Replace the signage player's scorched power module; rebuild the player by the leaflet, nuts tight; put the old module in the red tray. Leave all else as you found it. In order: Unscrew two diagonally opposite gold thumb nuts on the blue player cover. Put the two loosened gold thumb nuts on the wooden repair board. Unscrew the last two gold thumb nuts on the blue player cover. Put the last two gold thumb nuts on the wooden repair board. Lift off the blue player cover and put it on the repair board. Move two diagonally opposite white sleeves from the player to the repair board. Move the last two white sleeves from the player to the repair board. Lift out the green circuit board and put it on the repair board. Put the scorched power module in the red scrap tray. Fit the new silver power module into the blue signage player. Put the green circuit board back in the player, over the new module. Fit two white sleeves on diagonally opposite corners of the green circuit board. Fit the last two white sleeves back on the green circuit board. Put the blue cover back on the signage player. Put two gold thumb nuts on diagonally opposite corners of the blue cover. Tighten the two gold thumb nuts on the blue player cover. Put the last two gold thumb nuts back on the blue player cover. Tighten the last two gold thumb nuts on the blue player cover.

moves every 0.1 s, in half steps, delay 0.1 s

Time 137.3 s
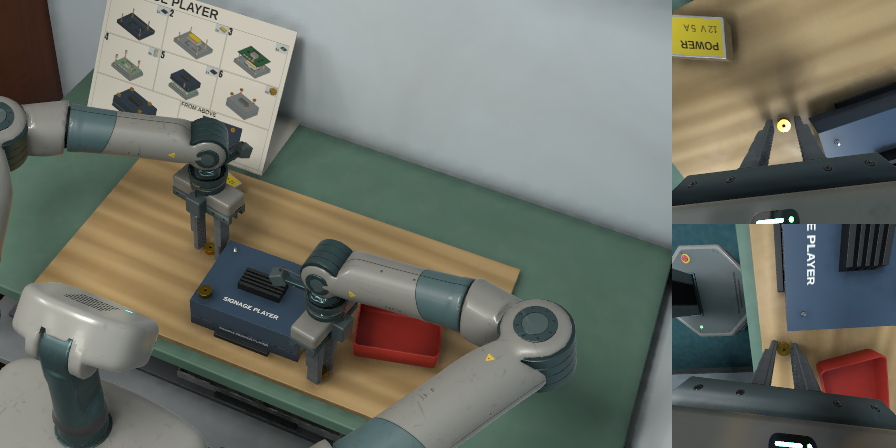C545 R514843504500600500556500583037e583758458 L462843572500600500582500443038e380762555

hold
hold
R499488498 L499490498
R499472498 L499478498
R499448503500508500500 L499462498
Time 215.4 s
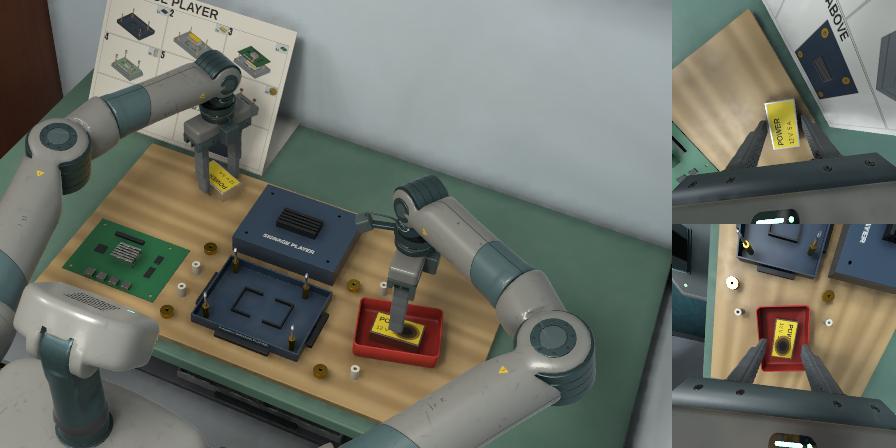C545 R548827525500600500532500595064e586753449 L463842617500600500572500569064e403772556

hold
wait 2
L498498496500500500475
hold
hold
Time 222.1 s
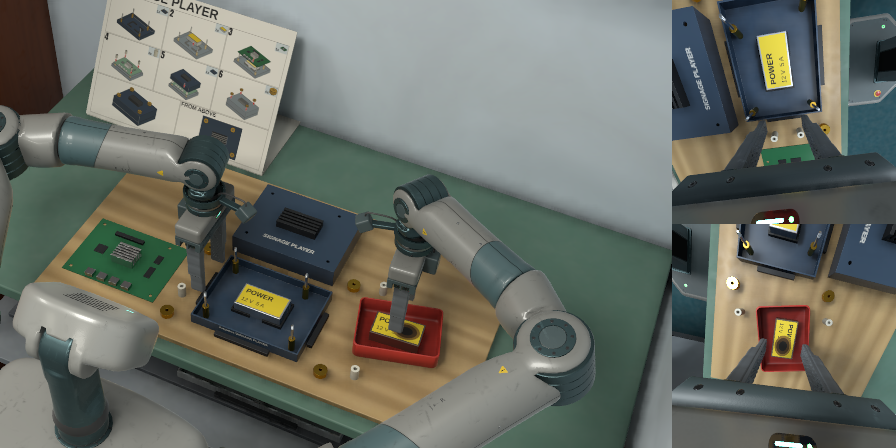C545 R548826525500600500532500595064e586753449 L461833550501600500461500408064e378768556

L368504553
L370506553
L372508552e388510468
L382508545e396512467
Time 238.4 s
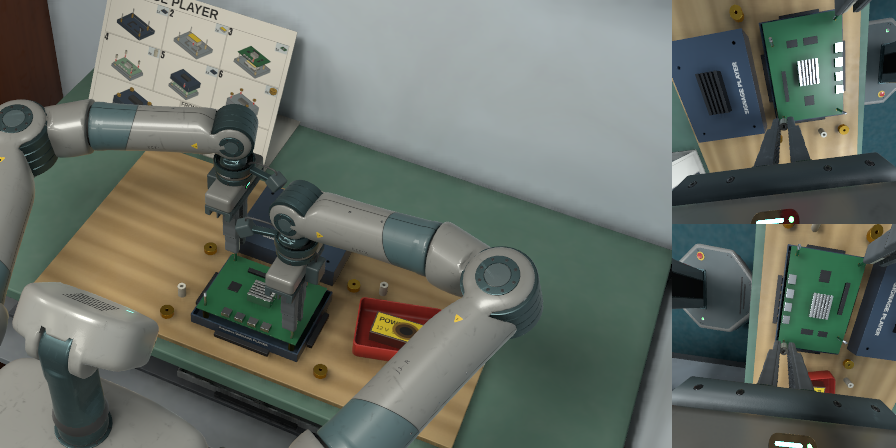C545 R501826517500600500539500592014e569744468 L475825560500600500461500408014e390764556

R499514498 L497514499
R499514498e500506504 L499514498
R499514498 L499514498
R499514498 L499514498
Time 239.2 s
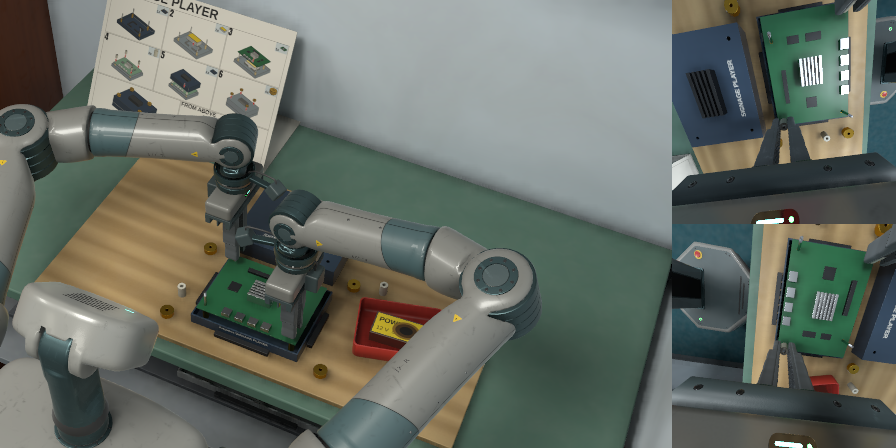C545 R501831517500600500539500592014e569746469 L475830560500600500461500408014e390767556

R499514498 L499514498
R499512498 L499510498
L499506498
hold
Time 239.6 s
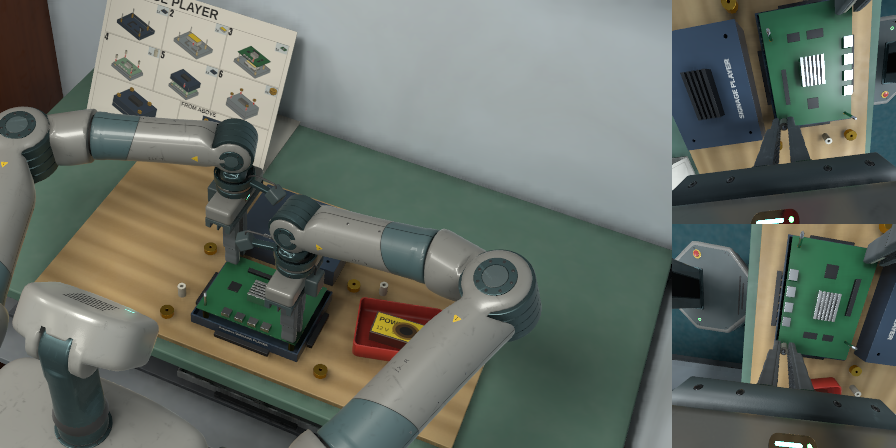C545 R501833517500600500539500592014e570747470 L475833560500600500461500408014e390768556

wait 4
L501500497
hold
hold
R499502498500500500515 L499500498500500500515
hold
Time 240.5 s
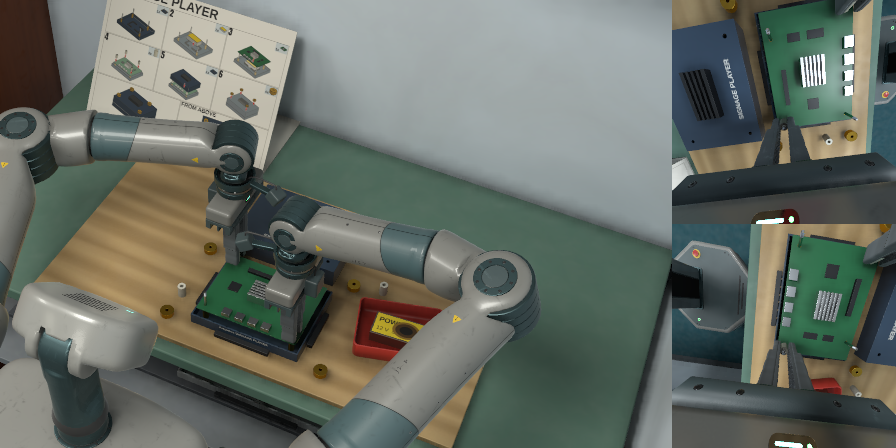C545 R501833517500600500539500592014e570747470 L475833560500600500461500408016e390768557

hold
hold
L499492498
L499482498
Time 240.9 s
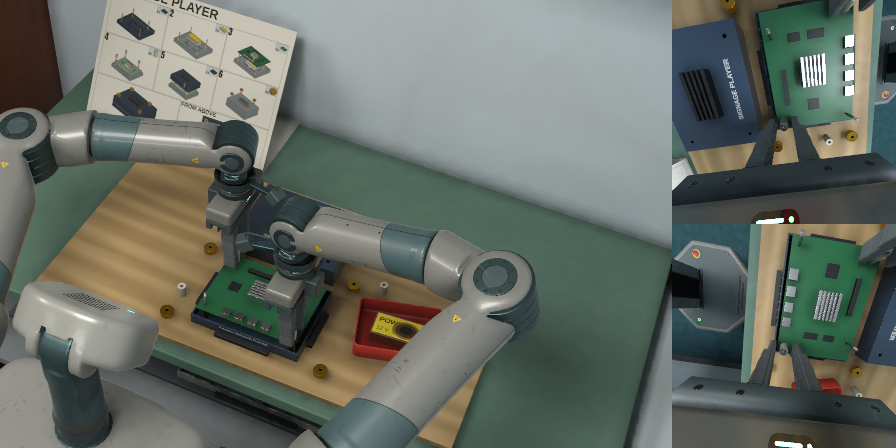C545 R501834517500600500539500592029e570747470 L475834560500600500461500408029e390769557

R499492498 L499472498
R499482498 L499464498
R499472498 L497458497
R499464498 L490452493e496470495
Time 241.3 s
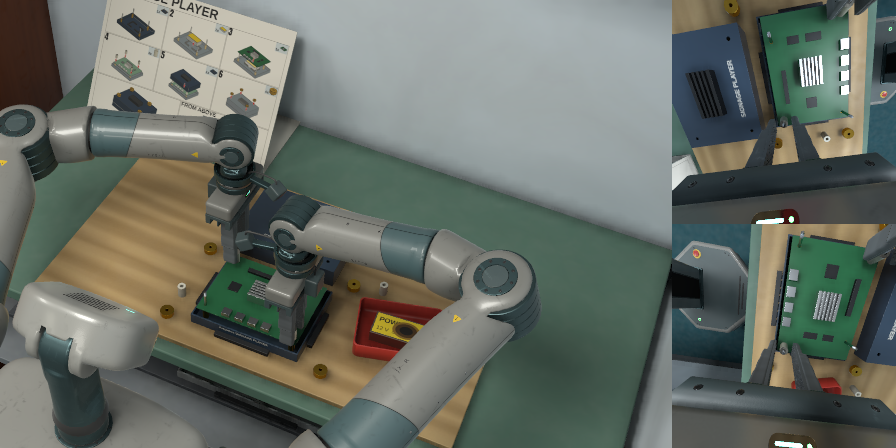C545 R501832517500600500539500592029e570747470 L475829560500600500461500408029e390767556

R503450503 L478456484
R515430513 L458470473
R538426531e506474478 L444492466
R571440556e511490480 L435512461
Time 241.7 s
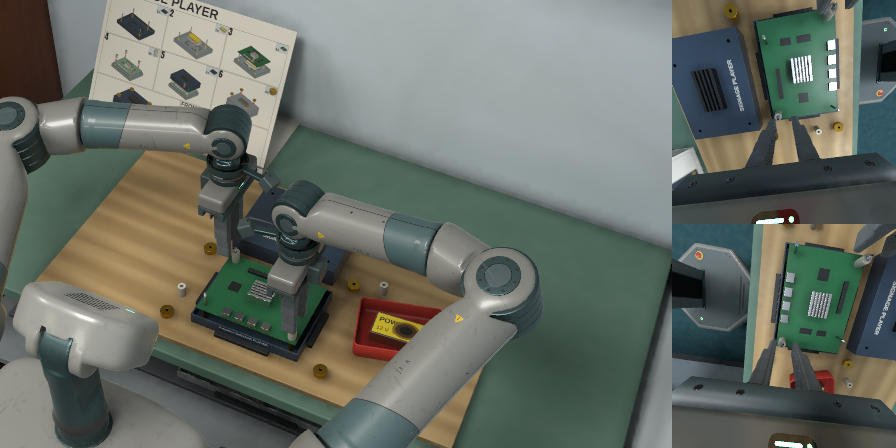C545 R503824518500600500539500592029e570744468 L471824557500600500461500408029e387762556

R595470576e518512486 L435526461
R610502587e517534499 L437536460
R614528592e515546509 L440542463
R614546592502500499500e510552518 L442544462
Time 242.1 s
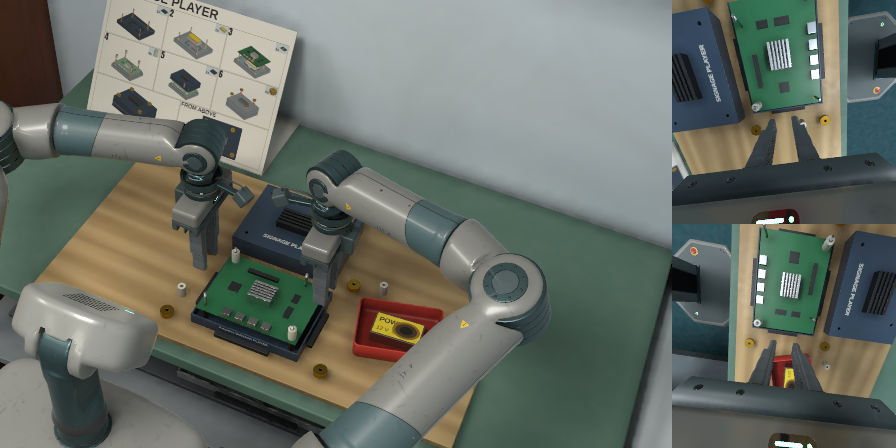C545 R517820530499600499539501592029e572744465 L461828551500600501461501408029e377764556

R611556589 L448540466
R607562584 L457534471
R594564575 L469524479
R577560560
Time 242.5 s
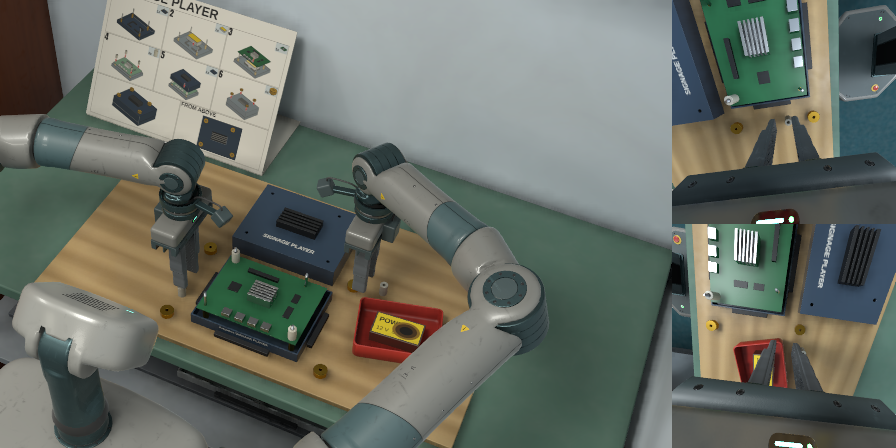C545 R534828544499600499539501592029e573752468 L453834546500600500461500408029e369768555

R553546542 L490506493
R530528524
R513512510
hold
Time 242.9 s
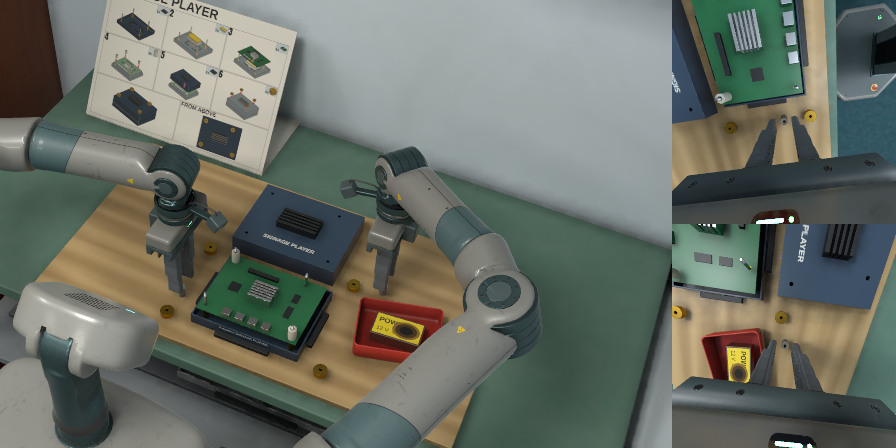C545 R543835551499600499539501592029e573758471 L452836545500600500461500408029e367769555

hold
hold
R499514498 L500514500
R499530498 L500530500
R499538498 L499538498
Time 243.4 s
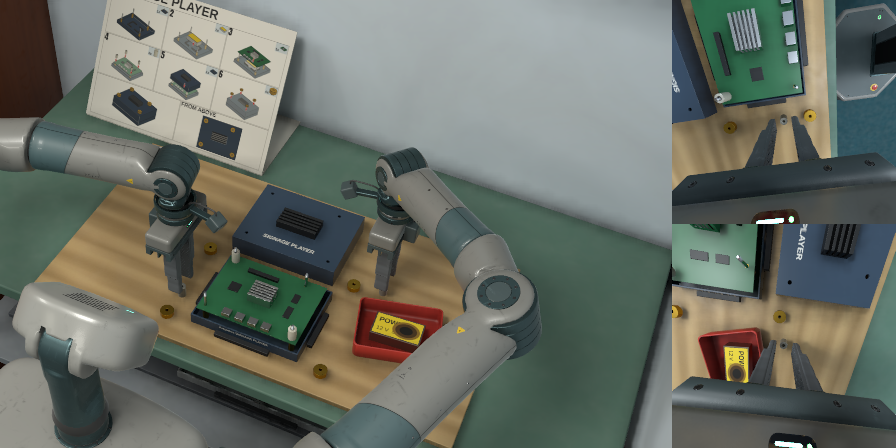C545 R543836551500600500539500592029e573759471 L451836545500600500461500408029e367769555

R499534498 L499534498
R497522499 L499522498
hold
hold
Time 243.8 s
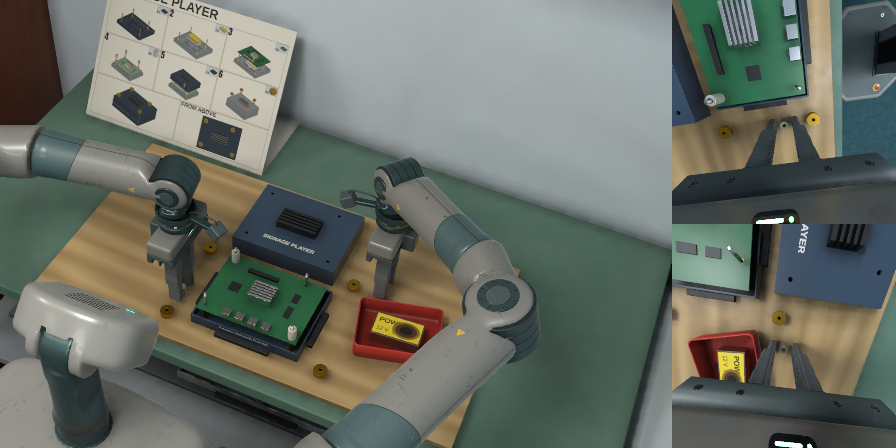C545 R543842551500600500539500592029e573762472 L451842546500600500461500408029e367772556

hold
hold
R501498497500500500478 L499498498500500500478
hold
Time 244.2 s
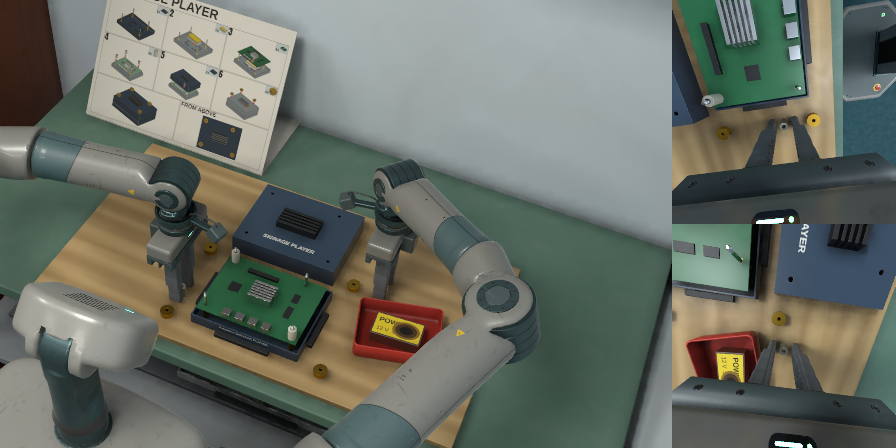C545 R543842551500600500539500592028e573762472 L451842546500600500461500408029e367773556

hold
R499498498
R499494498 L501496497
R499488498 L501490497
R490478498 L503480497
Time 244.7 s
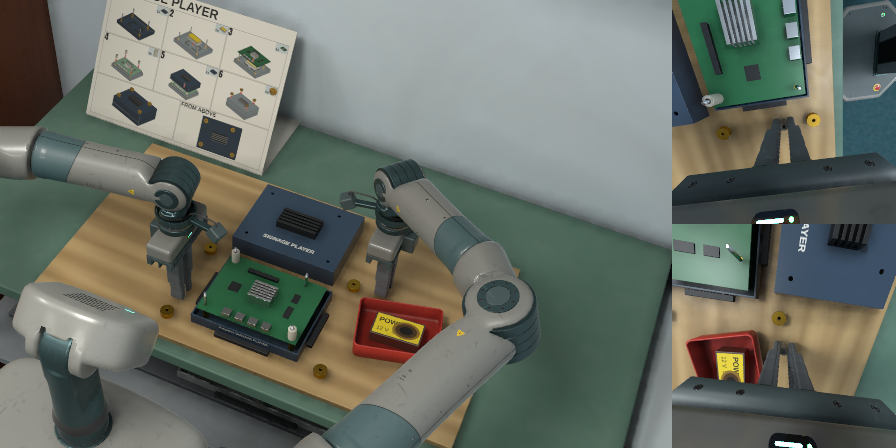C545 R543842551500600500539500592014e573762472 L451842546500600500461500408014e367773556

R475464493 L506468493
R452452490 L511456484
R426442486e475460513 L517444475
R407440482 L523438468
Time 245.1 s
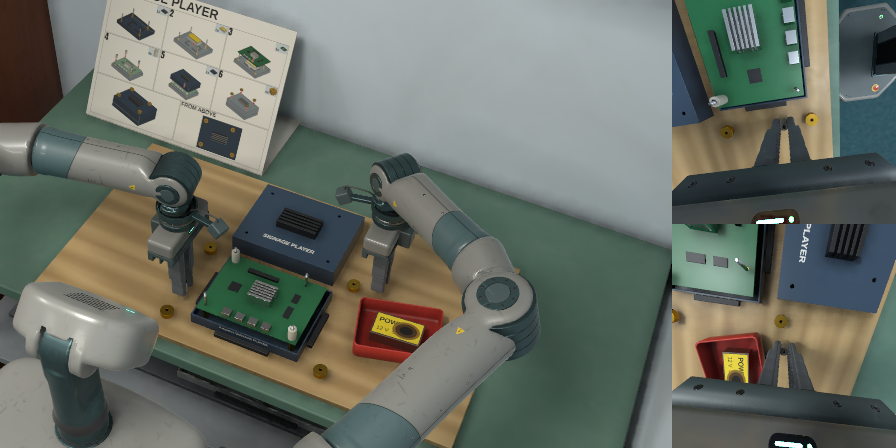C545 R540838551500600500539500592014e572760472 L452838545500600500461500408014e368771556

R395440480 L529434461
R390444478 L532438458e542454497
R390448478 L534442457e544456496
R399458479 L532454458
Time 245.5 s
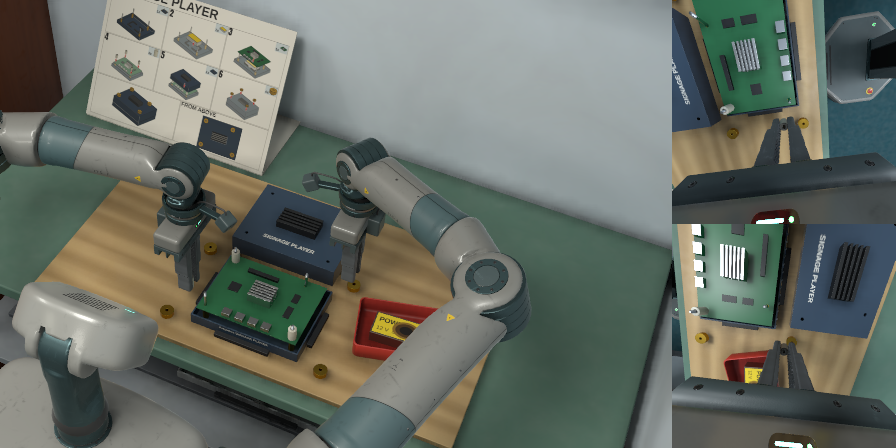C545 R525828548500600500539500592014e567752475 L456829540500600500461500408014e373764555

R414470483 L528470464
R438482488 L521486473
R464490492
hold
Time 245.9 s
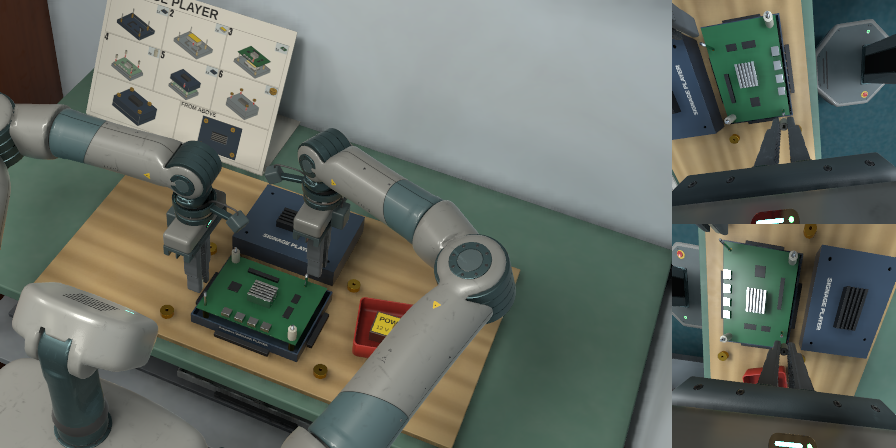C545 R510823546500600500539500592014e562748478 L461823534500600500461500408014e379759555

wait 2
R499498498
hold
R497500499 L501498497
R494500501 L505500496
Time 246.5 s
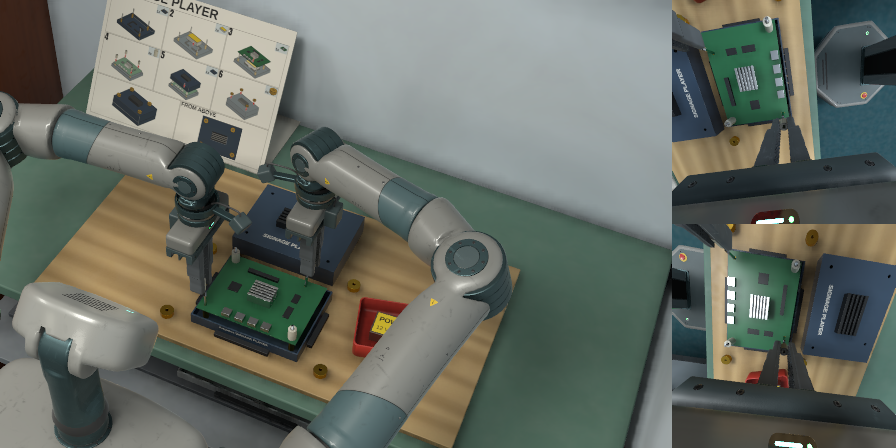C545 R508823546500600500539500592014e561748479 L462823533500600500461500408014e380759555

R490502502 L509502496
R488504503 L511504495
R492506501 L507506497
R496508500 L503508497
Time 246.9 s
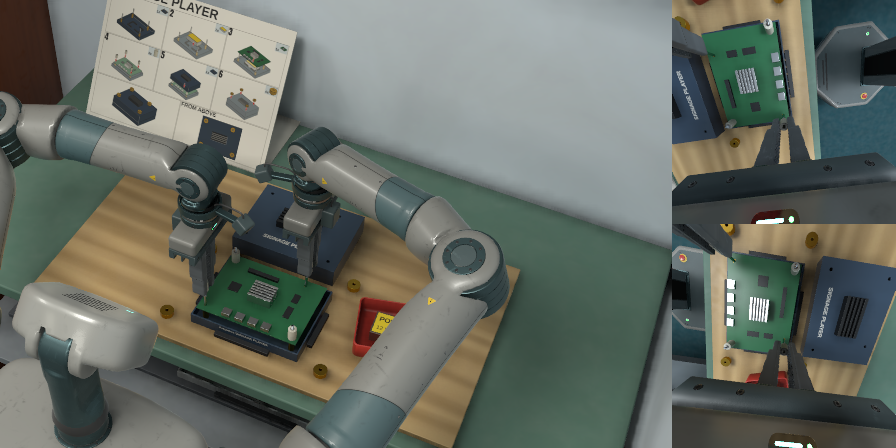C545 R507823546500600500539500592014e560748479 L463824533500600500461500408014e381759555

R499510498 L501510497
R499512498 L501512497
R499514498 L501514497
R499514498 L499514498
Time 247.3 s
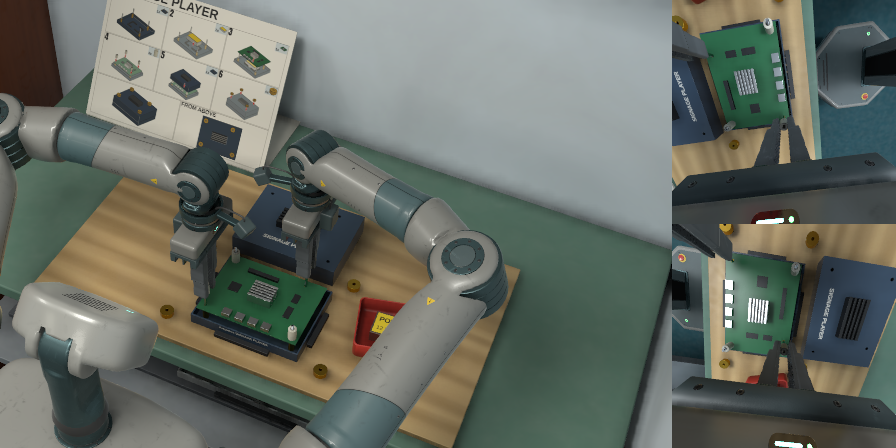C545 R507825546500600500539500592014e560749480 L463825533500600500461500408014e382760555

R499516498 L499514498
R499516498 L499514498
R499514498 L499514498
R499514498 L499514498
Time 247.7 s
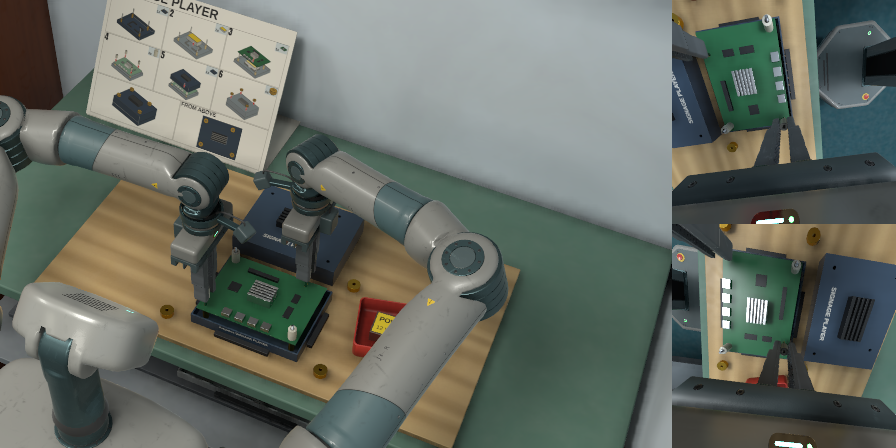C545 R507827546500600500539500592014e560750480 L463828533500600500461500408014e382762556

R499516498 L499516498
R499514498 L499514498
R499514498 L499514498
R499514498 L499514498
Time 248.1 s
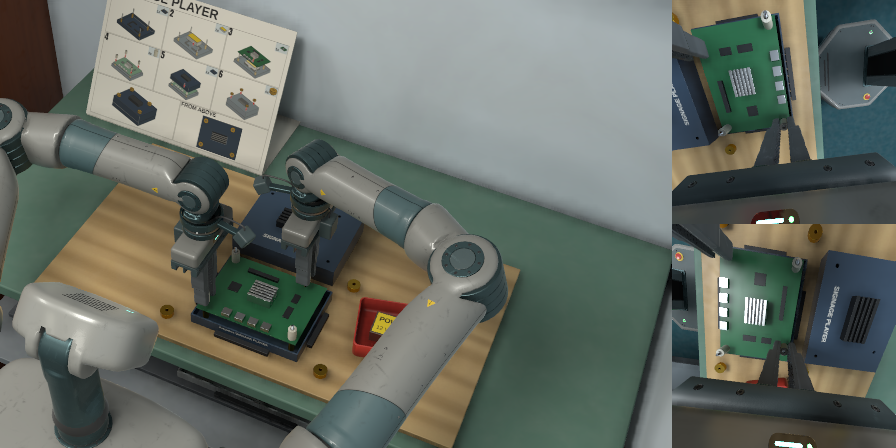C545 R507830546500600500539500592014e560752481 L463830533500600500461500408014e382764556

R499514498 L499514498
R499514498 L499514498
R499510498 L499510498
hold
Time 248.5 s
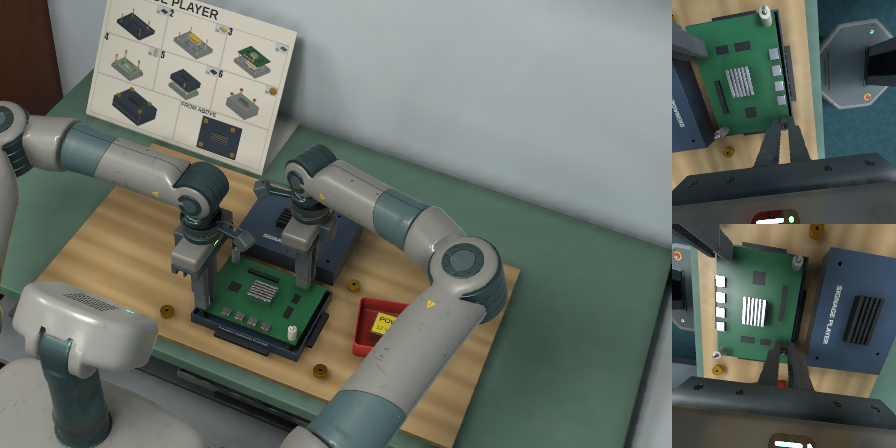C545 R507833546500600500539500592014e561753481 L463833533500600500461500408014e382765556

hold
hold
R499498498500500500515 L501500497500500500540
hold
hold
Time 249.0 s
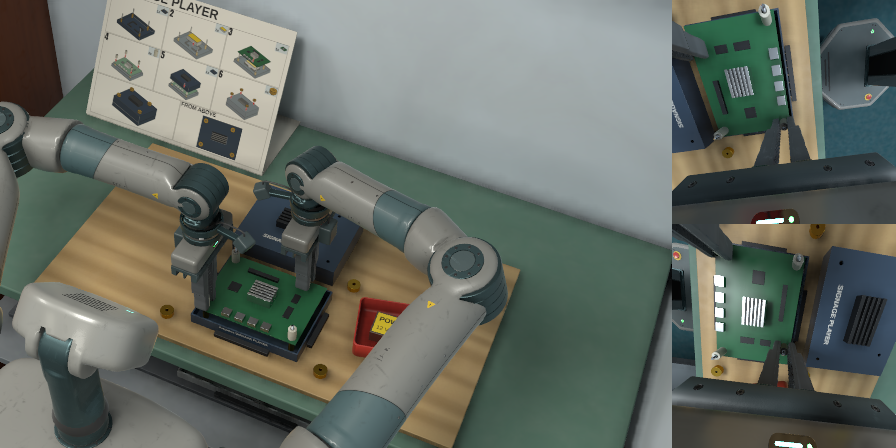C545 R507833546500600500539500592022e561753481 L463833533500600500461500408025e382766556

L499498498
hold
R499490498e495492502
R499482498
R499470498
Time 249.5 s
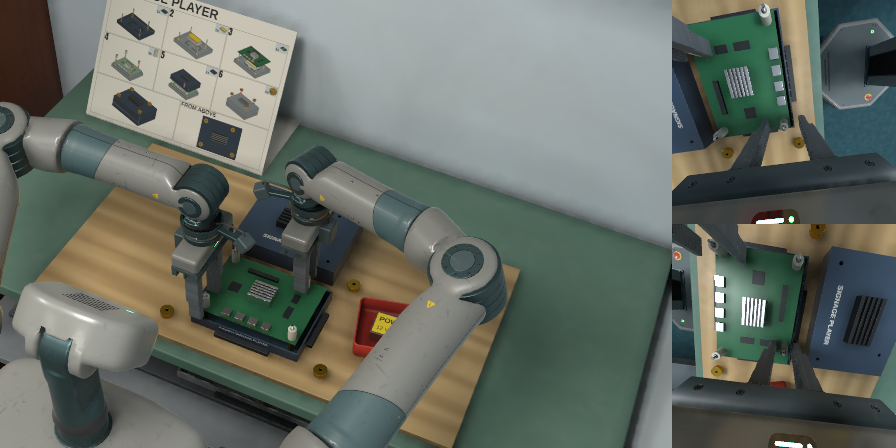C545 R507833546500600500539500592029e561753481 L463834533500600500461500408054e382766556

R501464497 L499496498
R522462490 L502482499
R548464479 L503462503
R579474465 L516440517
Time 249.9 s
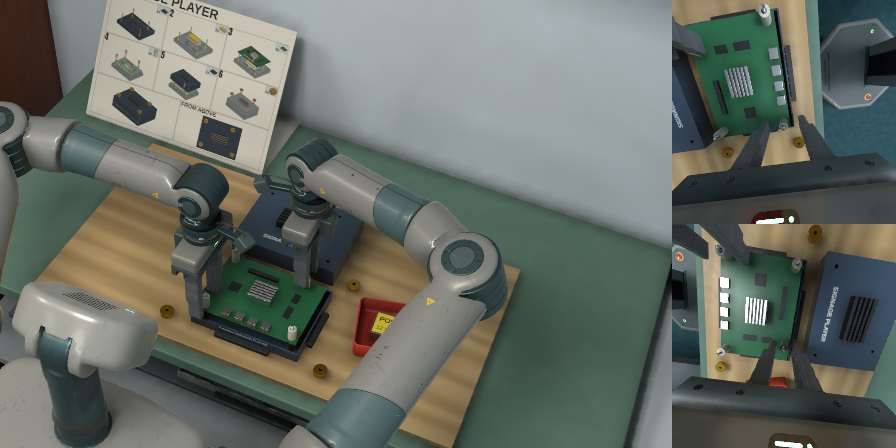C545 R507828546500600500539500592029e561750480 L463833533500600500461500408054e382765556

R602484453 L531424537
R616492447 L552428558
R624498444e572508420 L567442578
R623502446 L576464589
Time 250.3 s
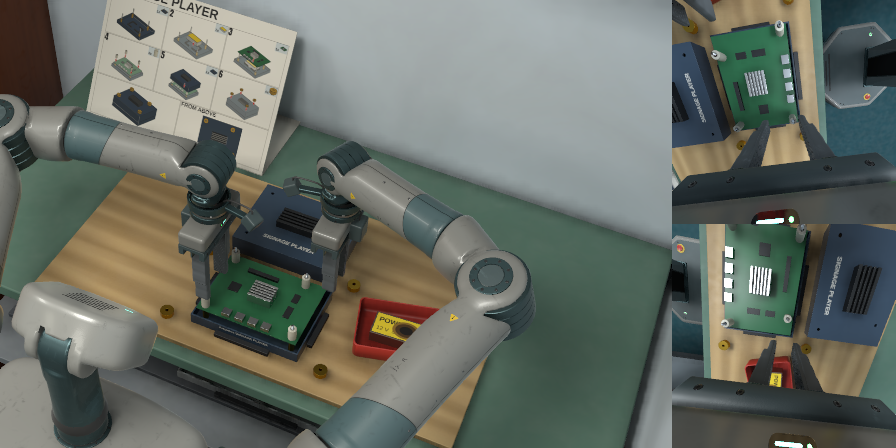C545 R521825540500600500539500592029e570750470 L467823538500600500461500408054e385760555

R619504448 L580482598e572498495
R603504455 L582498602e580506493
R583506461 L582510604e584512492
R554504474 L582520602
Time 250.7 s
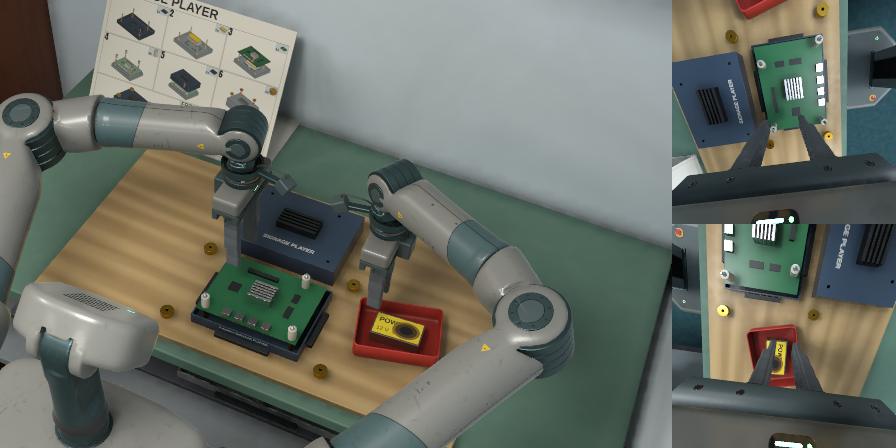C545 R540826532499600500539500592029e581751457 L480819553499600499461499408054e396759554

L582526602
R510498493 L579532601504498498500
L576534598
L565534583
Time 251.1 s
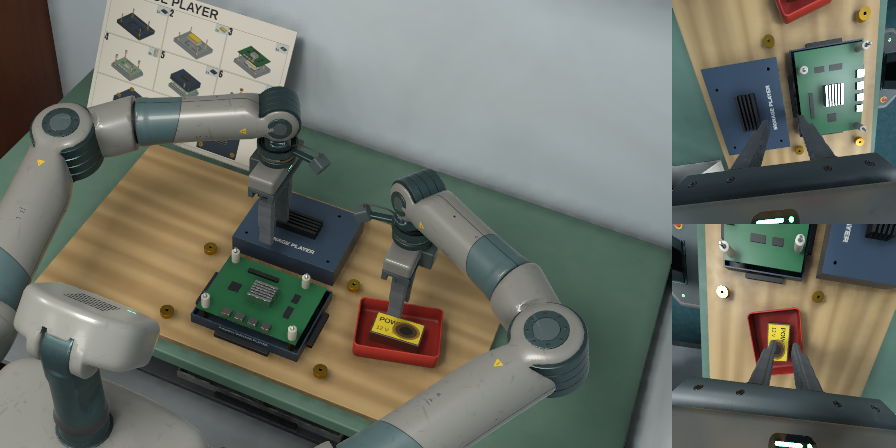C545 R547827529500600500539500592029e584753452 L493822569499600499461498408054e410762552

L551528567
L533518545
R497498497
hold
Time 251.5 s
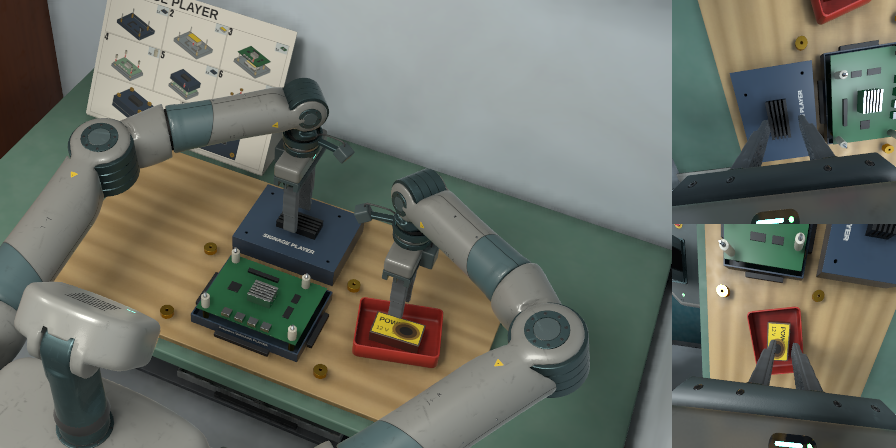C545 R548827529500600500539500592029e584752452 L503827580500600499461499408054e424766549

hold
L500500500
L499500498
hold
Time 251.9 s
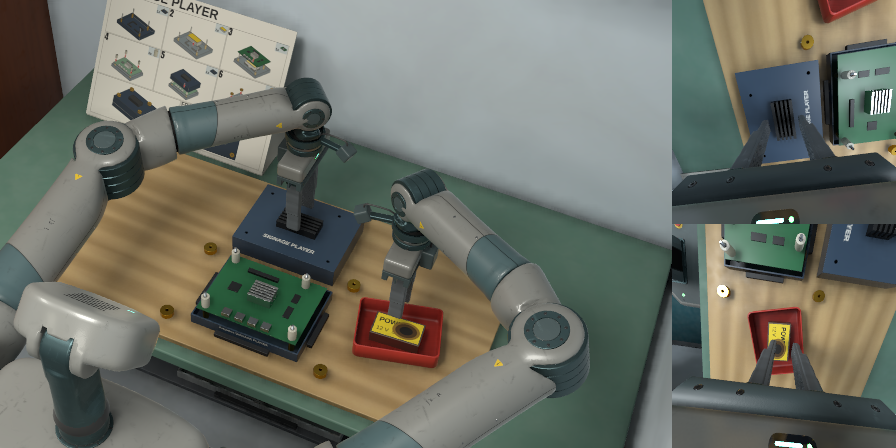C545 R547827529500600500539500592029e584753452 L504827582500600500461500408054e425766548

L497510499
L497524499
L497532499
L497532499
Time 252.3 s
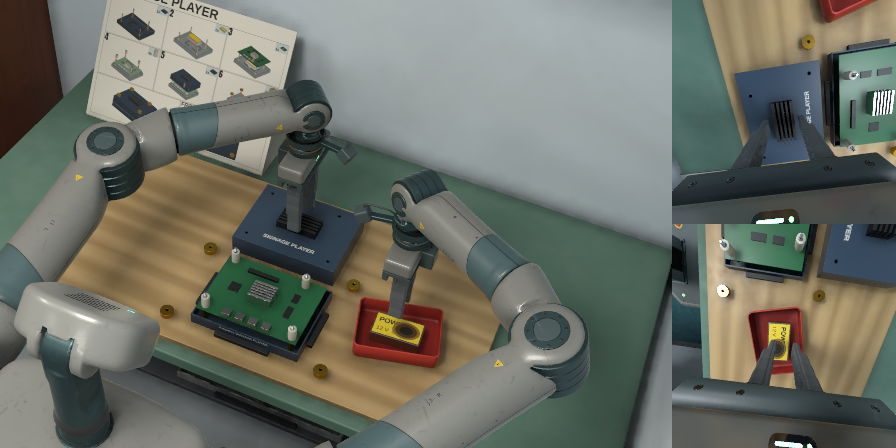C545 R548827529500600500539500592029e584753452 L504829582500600500461500408054e425767549

L497522499
hold
hold
hold
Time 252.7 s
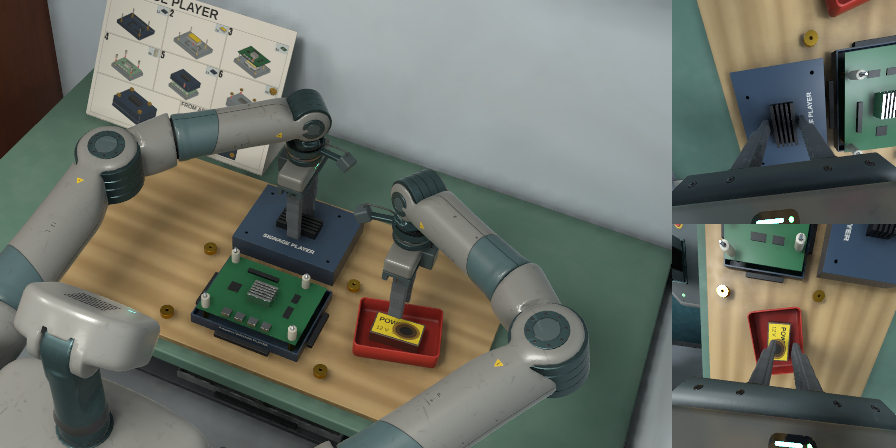C545 R548827529500600500539500592029e584753452 L504833582500600500461500408054e425770549

hold
hold
hold
L495496498
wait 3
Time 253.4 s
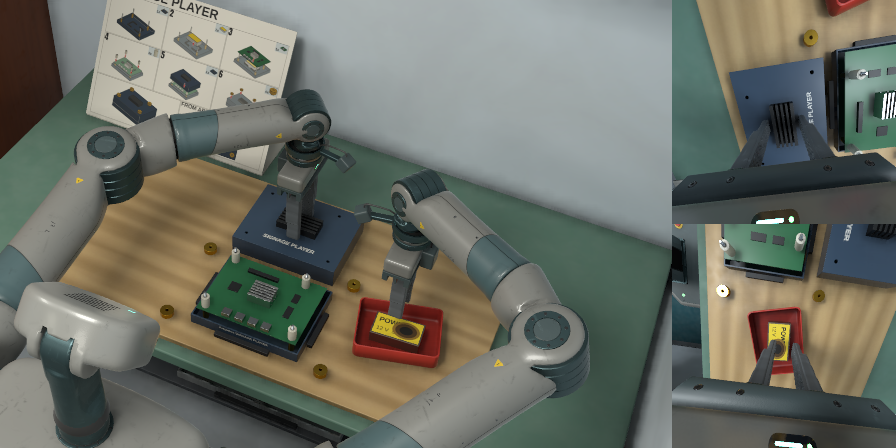C545 R548827529500600500539500592029e584753452 L504833582500600500461500408054e424770549

L497498499500500500475
hold
hold
hold
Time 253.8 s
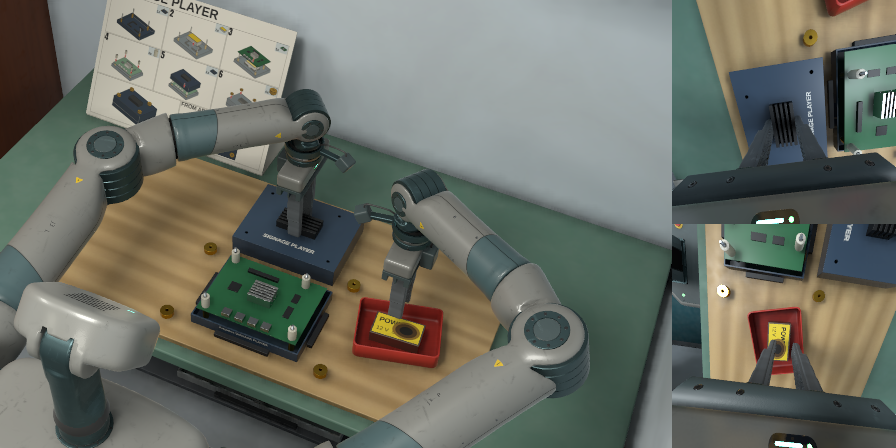C545 R547827529500600500539500592029e584753452 L504833582500600500461500408040e424770549

hold
L497490499
L497480497
L496458495
L495432489
L488408473
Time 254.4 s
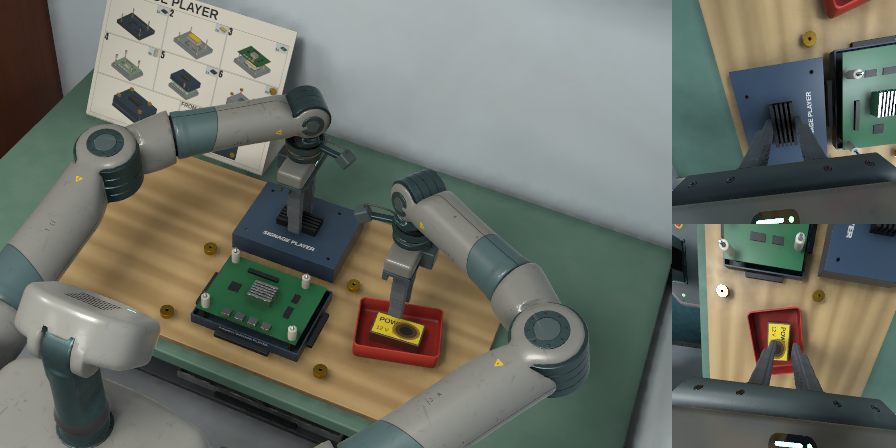C545 R548827529500600500539500592029e584753452 L504830582500600500461500408040e424769549

L481394452
L472400425
L465414404
L458438385
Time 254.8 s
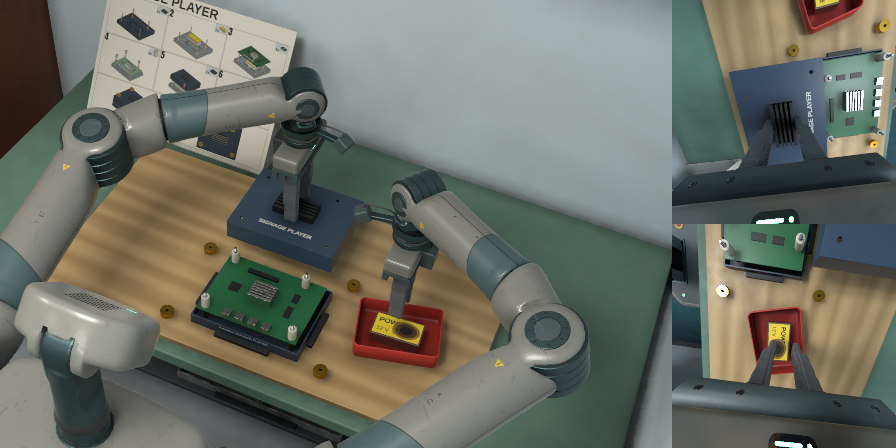C545 R548827529500600500539500592029e585753452 L501815574500600501461501408040e421760549

L454456376
L452476370
L451494369e453486507
L454512376e462496508
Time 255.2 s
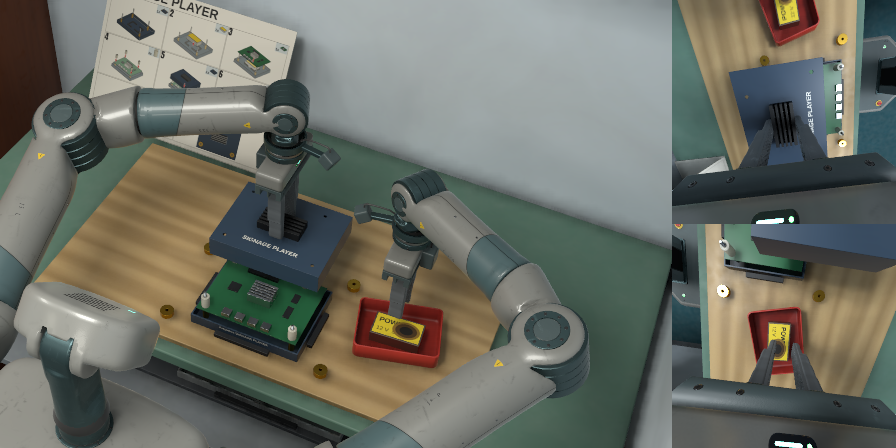C545 R547827529500600500539500592029e584753452 L495809555500600501461501408040e411755550

L459526391e473504508
L470536421e482514508
L482542453
L491548480
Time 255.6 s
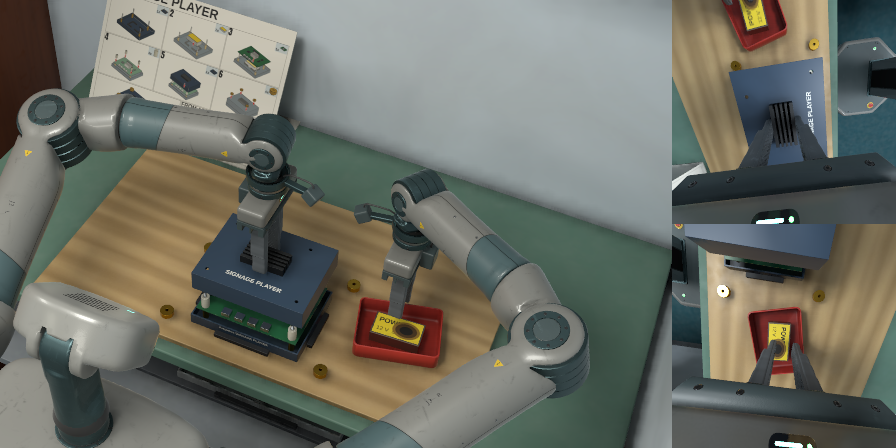C545 R547827529500600500539500592029e584753452 L489813539500600501461501408040e405754552

L496554491
L498548495
L497536497
L497520499
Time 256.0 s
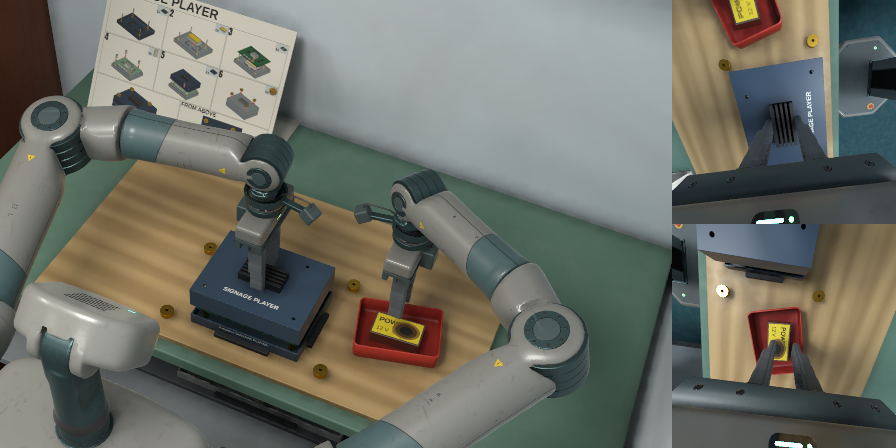C545 R547827529500600500539500592029e584753452 L488822538500600500461500408040e405758553

hold
hold
hold
hold
hold
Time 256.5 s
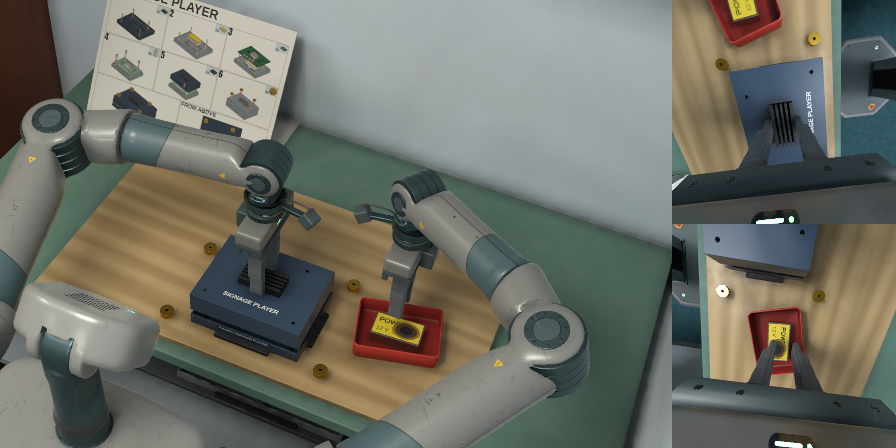C545 R547827529500600500539500592029e584753452 L488824538500600500461500408040e405760553

hold
L497498499
L497502499
L497506499
L497510499
L497512499
L497512499
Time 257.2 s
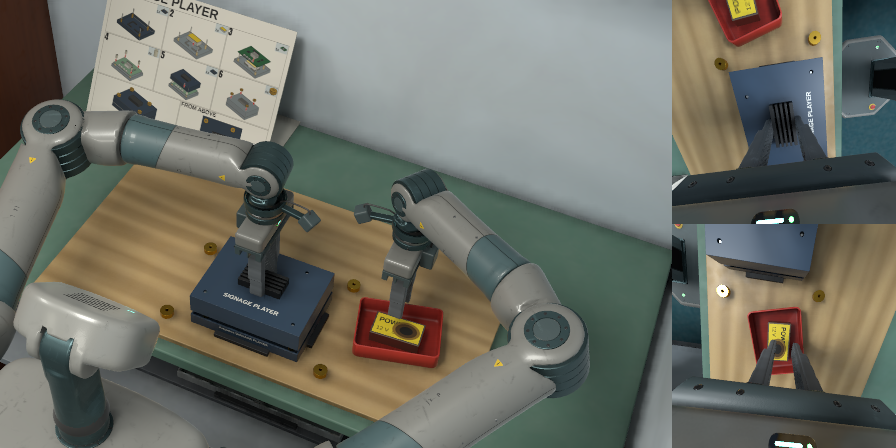C545 R547827529500600500539500592029e584753452 L488825538500600500461500408040e405761553

L499510498
L498506496
hold
hold
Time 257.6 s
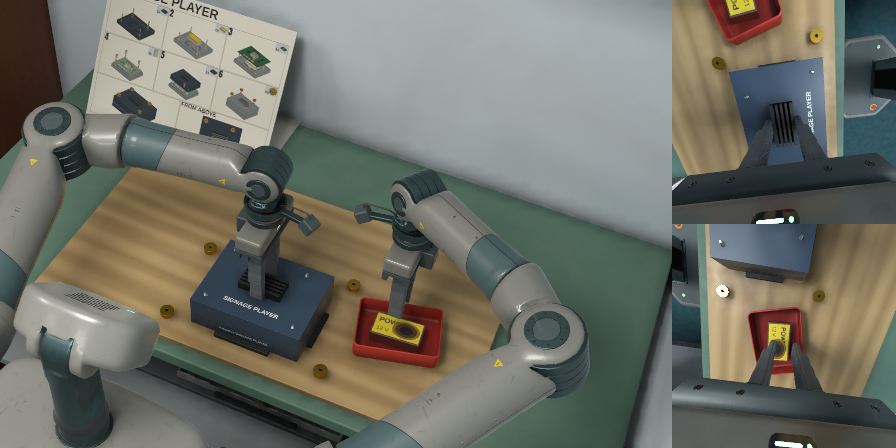C545 R547827529500600500539500592029e584753452 L488828538500600500461500408040e405762554

L497498499
hold
hold
R497498499500500500509 L497500499500500500514
hold
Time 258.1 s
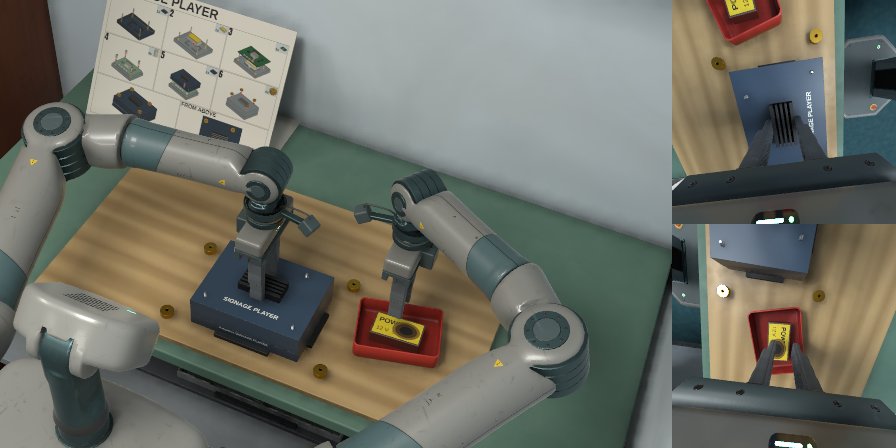C545 R547827529500600500539500592029e584753452 L488828538500600500461500408042e405762554

hold
hold
R497498497 L497492499
R484500489500504500500 L497476499
R471502480500510500500 L491460508500492500500
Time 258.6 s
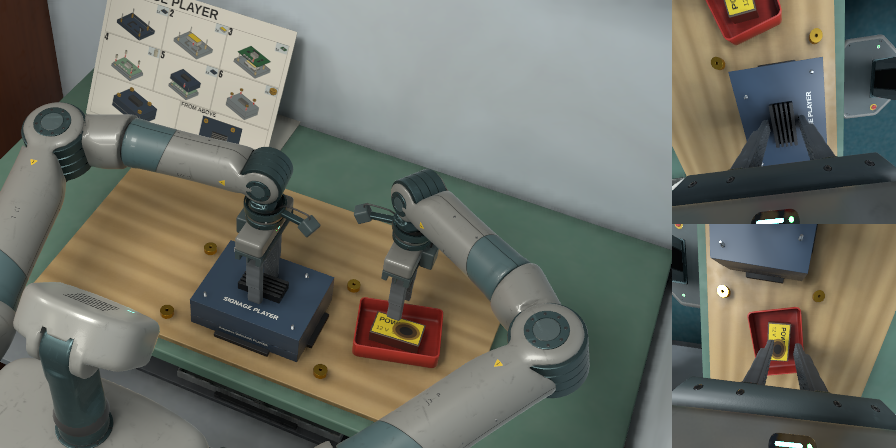C545 R547827529500600500539500592038e584753452 L488828538500600500461500408054e405763554

R454506465502516499500 L470456535500464500500
R441510456502520499500 L446462565500434500500
R433512451500524500500 L425476592500406500500
R427514449500524500500 L413492606500392500500
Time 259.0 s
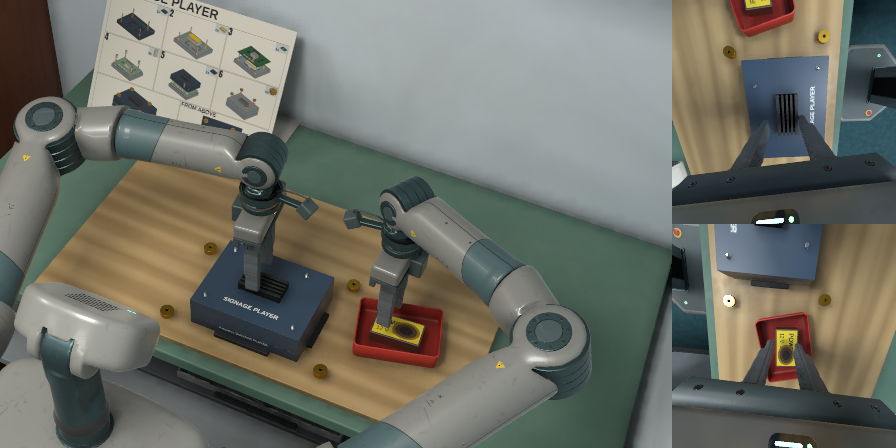C545 R542828525500600500545500589038e585752451 L485822542500600500476500403054e401759554

R427514449498524501500e492488508 L408506614500384500500e410498504
R428516446498524501500 L409516612502384499500
R428516446498526501500 L413528606502390499500
R428518444500526500500 L426538589502408499500
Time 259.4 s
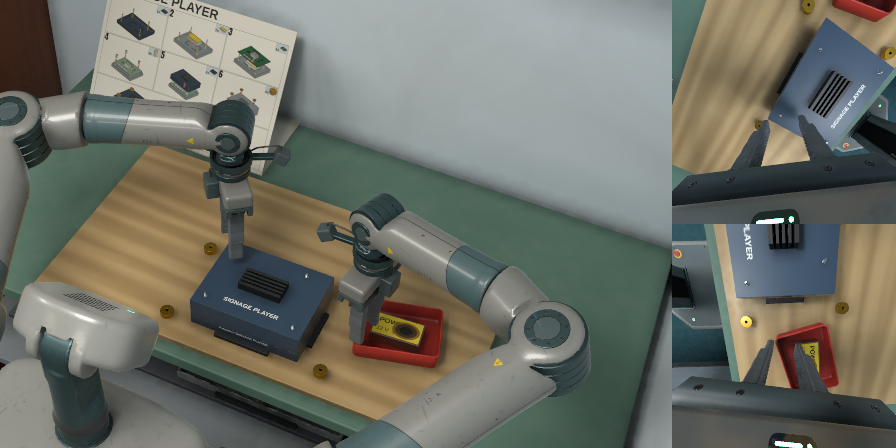C545 R531830517500600500557500582038e584750451 L472822560500600499535499406054e387759555

R428520446500524500500 L450550561500438500500
R434520450500522500500 L474552531
R444520457498520501500 L490546511
R459518466499514503500 L496534502503496501500
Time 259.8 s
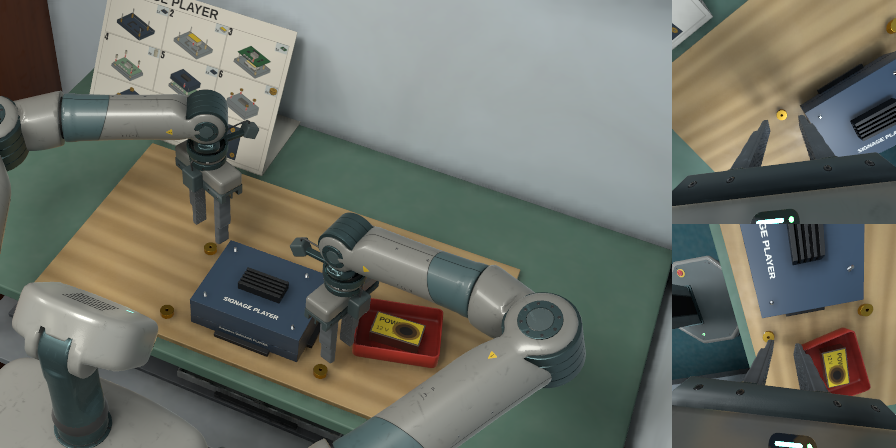C545 R520834509501600500567499574038e582749454 L462829571500600499570499428054e379762555

R475512478
R486504489501504502500 L499508498
R493500494500502500500
hold
